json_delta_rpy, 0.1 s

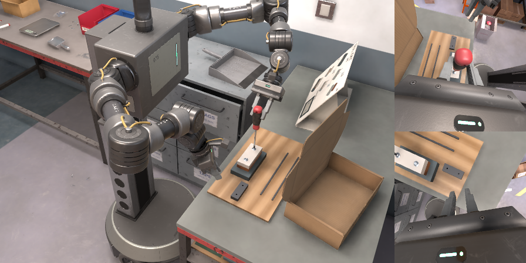R 461 -223 148, 37 22 -90, 53 -85 1, 22. L 502 30 240, -5 -72 -70, -100 9 -2, 32. Base. Camera 813 -1037 1114, -35 66 -66, 88 47 0

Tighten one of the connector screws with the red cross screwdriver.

{"left": {"position": {"x": 1.0, "y": 0.3, "z": 0.0}, "rotation": {"roll": -0.1, "pitch": 0.4, "yaw": 0.4}, "grip": 0.18}}
